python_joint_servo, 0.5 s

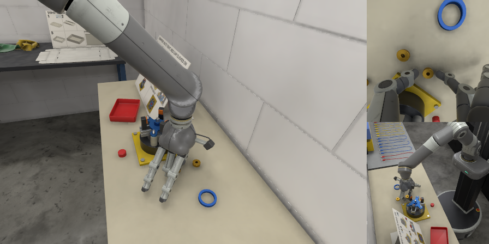R joints -16 43 -30 99 13 54 118, 621 -65 24, -1 -1 -100, -93 -36 2, 40, tips 0 -34 176, 30 125 157, 0 29 178, -30 124 157. Torso joints 755. Camera 337 -386 523, 54 59 -60, 77 -64 7
arm.servo_j([-0.275, 0.751, -0.516, 1.721, 0.221, 0.944, 2.067])
arm.gripper.move(0.040)
arm.move_thumb(0.000, -0.034, 0.176)
arm.move_index(0.030, 0.125, 0.157)
arm.move_middle(0.000, 0.029, 0.178)
arm.move_ring(-0.030, 0.124, 0.157)
torso.move(0.755)

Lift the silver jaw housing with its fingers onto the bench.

arm.servo_j([-0.335, 0.635, -0.579, 1.679, 0.083, 1.137, 2.064])
arm.gripper.move(0.053)
arm.move_thumb(0.000, -0.040, 0.176)
arm.move_middle(0.000, 0.038, 0.178)
